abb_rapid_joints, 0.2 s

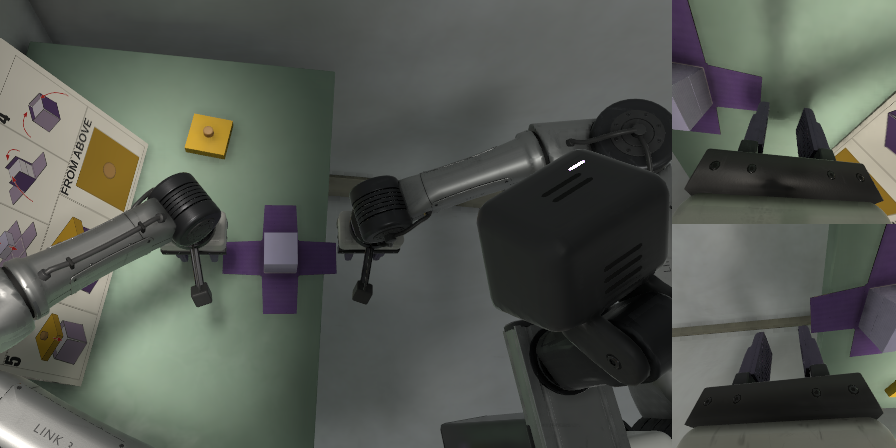R joints 94 12 -108 109 -92 72 -76, 407 30 832, 0 0 -100, 13 99 0, 36. L joints 99 59 -116 118 85 -72 52, 441 291 832, 0 0 -100, 14 99 0, 36. Torso joints 235. Base. Camera 143 210 1740, 32 -15 -94, -16 -98 10
T_ROB_R: MoveAbsJ [93.6,11.7,-108.5,108.6,-92.3,72.0,-75.7], vmax, fine, tool0;
T_ROB_R: g_MoveTo 35.6;
T_ROB_L: MoveAbsJ [98.8,58.6,-116.4,118.4,85.0,-71.5,51.6], vmax, fine, tool0;
T_ROB_L: g_MoveTo 36.0;
Set_torso [234.9];
Set_base [0.0,0.0,0.0];

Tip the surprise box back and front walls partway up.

T_ROB_R: MoveAbsJ [92.6,11.2,-109.1,108.1,-93.5,71.4,-75.4], vmax, fine, tool0;
T_ROB_L: MoveAbsJ [97.6,58.3,-116.7,117.9,83.9,-70.6,51.9], vmax, fine, tool0;
